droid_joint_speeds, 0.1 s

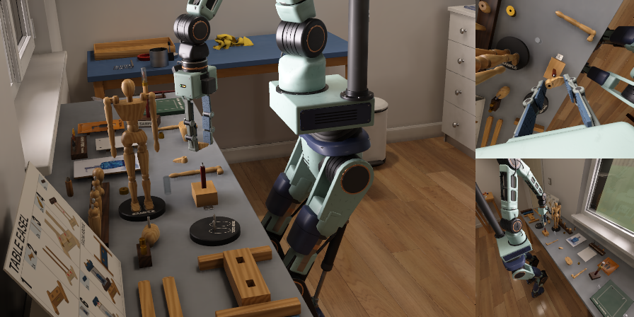R joints -30 16 -2 128 0 37 77, 354 167 170, 0 -1 -100, -76 -65 1, 45. Torso joints 377. Base. Camera 561 1679 723, -18 -91 -37, -98 21 -5

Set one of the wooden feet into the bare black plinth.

[-0.68, 0.30, -0.11, -0.27, -0.02, -0.01, 1.56, 0.75, 0.000, 0.000, 0.000, 0.00]
